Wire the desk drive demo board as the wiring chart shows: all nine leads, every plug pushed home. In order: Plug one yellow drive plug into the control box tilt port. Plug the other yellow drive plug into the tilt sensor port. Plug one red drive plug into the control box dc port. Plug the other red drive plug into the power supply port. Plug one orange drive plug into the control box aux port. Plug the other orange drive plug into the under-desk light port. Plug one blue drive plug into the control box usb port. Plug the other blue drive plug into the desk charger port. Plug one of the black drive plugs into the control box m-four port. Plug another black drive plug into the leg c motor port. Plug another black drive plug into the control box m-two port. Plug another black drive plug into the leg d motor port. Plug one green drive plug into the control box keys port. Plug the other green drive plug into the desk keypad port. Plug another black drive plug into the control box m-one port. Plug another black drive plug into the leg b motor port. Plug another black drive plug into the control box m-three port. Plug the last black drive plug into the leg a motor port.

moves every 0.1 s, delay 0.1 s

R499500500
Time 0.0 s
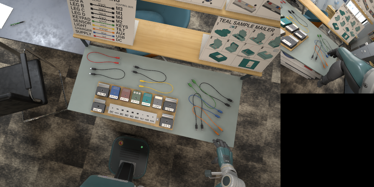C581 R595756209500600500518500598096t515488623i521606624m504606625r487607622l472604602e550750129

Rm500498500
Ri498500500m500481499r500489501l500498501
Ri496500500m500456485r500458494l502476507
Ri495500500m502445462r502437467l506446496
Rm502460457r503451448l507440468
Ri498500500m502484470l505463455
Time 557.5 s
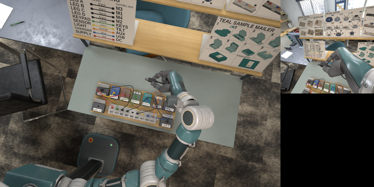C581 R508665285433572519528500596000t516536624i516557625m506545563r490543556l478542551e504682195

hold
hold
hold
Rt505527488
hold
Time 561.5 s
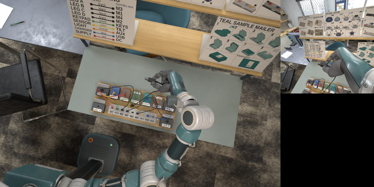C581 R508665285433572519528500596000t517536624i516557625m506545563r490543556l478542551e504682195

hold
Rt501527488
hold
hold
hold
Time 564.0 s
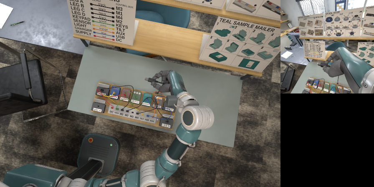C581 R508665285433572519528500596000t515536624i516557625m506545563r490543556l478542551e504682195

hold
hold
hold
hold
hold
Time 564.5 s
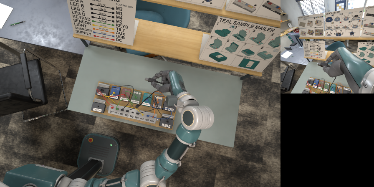C581 R508665285433572519528500596000t515536624i516557625m506545563r490543556l478542551e504682195

hold
hold
hold
hold
hold
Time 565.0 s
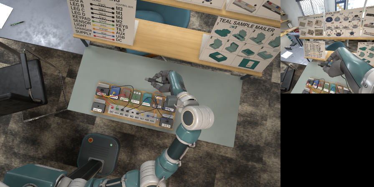C581 R508665285433572519528500596000t515536624i516557625m506545563r490543556l478542551e504682195

hold
hold
hold
hold
R501499519500506500500
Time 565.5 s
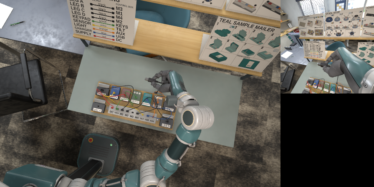C581 R508665285433572519528500596000t515536624i516557625m506545563r490543556l478542551e504682195

R505499541500513500500
R506500556500519500500
R506501561500524499500
R507503560500529499500
R507507558501531499500e479490530
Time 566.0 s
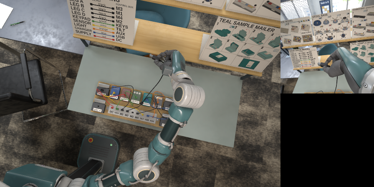C581 R512665310441572538555501584000t515536624i516557625m506545563r490543556l478542551e498678207

R507518555501532499500e481495527
R506530551501533499500e483502526
R504544543501531500500
R502553534501528500500
R501559524501523499500
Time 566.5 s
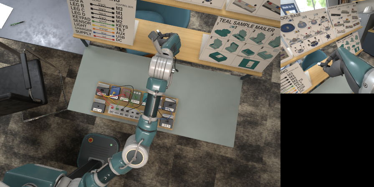C581 R517680337470572563590501543000t515536624i516557625m506545563r490543556l478542551e489677220

R500557518500517499500
R499542510500509500500e496514510
R498524504
R499514500
R499513499
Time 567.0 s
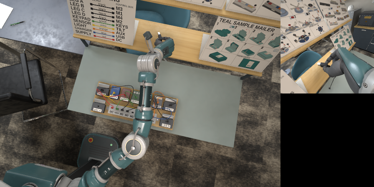C581 R519702345483572568597500524000t515536624i516557625m506545563r490543556l478542551e488684224

R498514501
R498514502
R498514501
R498513500
R498512498
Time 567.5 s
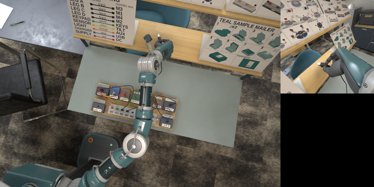C581 R519709346483572568597500524000t515536624i516557625m506545563r490543556l478542551e489688225

R497513497499500499500
R497513496
R496513494499499499500
R493514486498498499500
R489516477495496499500e514500482
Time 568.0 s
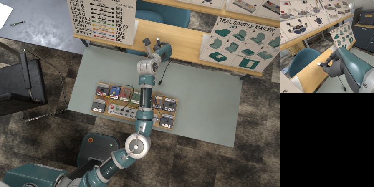C581 R518717345483573566597500525000t515536624i516557625m506545563r490543556l478542551e491690224

R483524467490493497500
R479530460485489494500
R476533456481485491500
R475531455478483489500
R474529454477482487500e509498481
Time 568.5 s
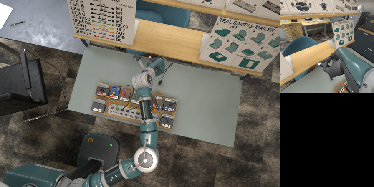C581 R509732325482588544591498542000t515536624i516557625m506545563r490543556l478542551e500691211

R473528454477481485500e507496483
R473528454477480483500e505496487
R473527455478480482500e504498490
R473527455480480480500e503499492
R473528455482480478500e502501495
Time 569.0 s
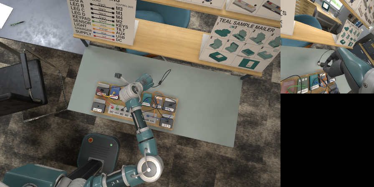C581 R496748300502600504571496571000t515536624i516557625m506545563r490543556l478542551e504690202

R472530454483480476500e502503497
R471531453485480476500e500503501
R472534452488481476500e500509503
R473537454490482477500e501520506
R477546461492484478500e499532513
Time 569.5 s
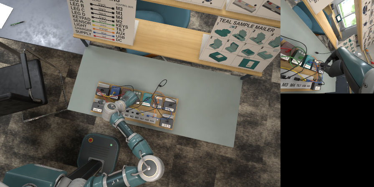C581 R484764275546588487539493592000t515536624i516557625m506545563r490543556l478542551e504691201

R482554470494486480500e496542518
R488559481496489484500
R493559490498492489500e491546514
R496551496499495494500e491541509
R498541497e493528506
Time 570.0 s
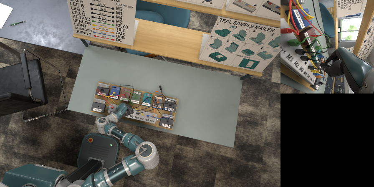C581 R479792265571570492517493598000t515536624i516557625m506545563r490543556l478542551e501711210

R499522499
Rt504528488i506473487
hold
R498499499
hold
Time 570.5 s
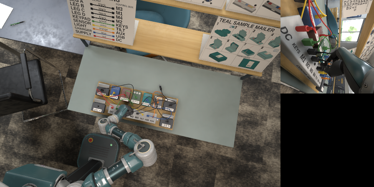C581 R479800264571570493516493598000t515536624i516557625m506545563r490543556l478542551e499719212

hold
hold
hold
hold
hold
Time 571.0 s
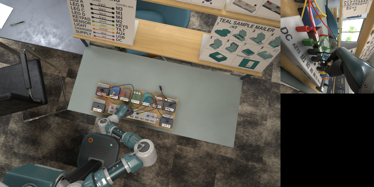C581 R478800264571570493516493598000t515536624i516557625m506545563r490543556l478542551e499719212

hold
R499503499500503499500
R499506499500505498500
R498508499500503498500
R499507499
R499506499
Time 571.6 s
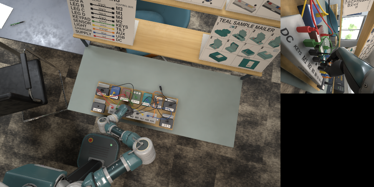C581 R479802264572569490520493598000t515536624i516557625m506545563r490543556l478542551e498721214

R499505499
hold
hold
hold
hold
